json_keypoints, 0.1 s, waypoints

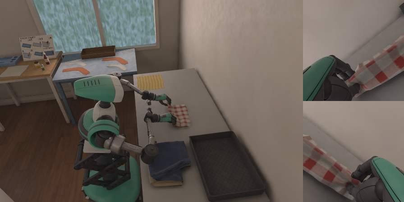R 558 44 40, 52 5 -86, 85 6 52, 0, tips 16 45 122, 20 60 125, 4 60 125, -13 56 122, -27 57 109. L 564 256 41, 51 -4 -86, -86 7 -51, 0, tips 18 -45 121, 21 -60 125, 4 -59 125, -13 -56 122, -28 -57 109. Base. Camera 318 -1083 1173, 6 78 -62, 99 -13 -6
{"right": {"points": [496.2, 39.0, 142.8, 549.6, 43.8, 35.0, 566.7, 45.0, 45.4], "thumb": [16.1, 45.1, 121.8], "index": [20.2, 60.3, 125.2], "middle": [3.8, 59.9, 124.7], "ring": [-12.9, 56.0, 122.1], "little": [-27.2, 56.8, 109.5]}, "left": {"points": [503.5, 260.8, 144.4, 555.7, 256.9, 35.9, 572.8, 255.5, 46.1], "thumb": [17.8, -44.9, 121.4], "index": [21.2, -60.3, 125.1], "middle": [3.8, -59.3, 124.7], "ring": [-12.8, -55.6, 122.1], "little": [-27.5, -56.9, 109.4]}, "base": [0.0, 0.0, 0.000]}

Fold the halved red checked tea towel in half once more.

{"right": {"points": [483.2, 38.9, 133.4, 538.7, 43.8, 26.7, 555.6, 44.9, 37.4], "thumb": [18.7, 64.7, 111.5], "index": [19.8, 43.9, 119.0], "middle": [4.5, 53.8, 122.5], "ring": [-12.8, 55.4, 121.9], "little": [-27.1, 56.8, 109.5]}, "left": {"points": [492.3, 260.4, 134.0, 546.4, 256.3, 26.5, 563.4, 254.9, 37.0], "thumb": [18.6, -64.2, 111.8], "index": [20.4, -45.5, 119.7], "middle": [4.4, -52.9, 122.2], "ring": [-12.7, -55.5, 122.0], "little": [-27.4, -57.8, 109.4]}, "base": [0.0, 0.4, 0.000]}
